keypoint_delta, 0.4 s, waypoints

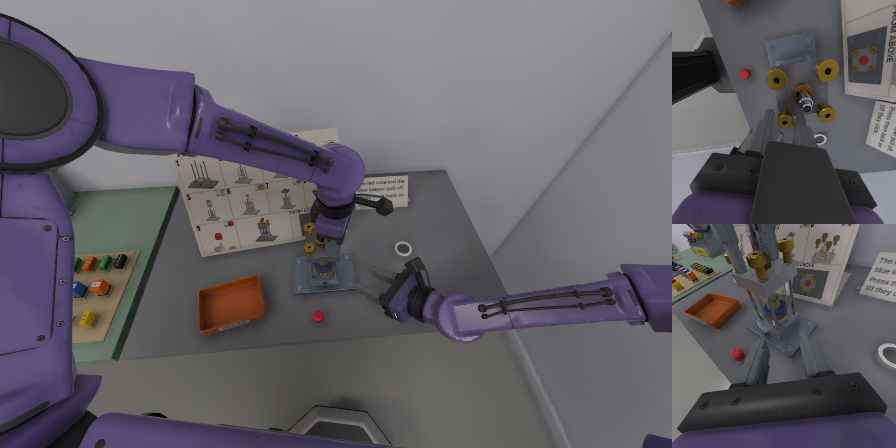R 74 584 300, -68 45 58, 65 -1 76, 44. L -1 502 342, -1 100 0, 27 0 96, 30. Base. Head 6 51. Camera 682, 0 78 62, 100 0 0

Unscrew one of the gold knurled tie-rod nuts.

R500501500 L499501501536499465467499533 B500500500
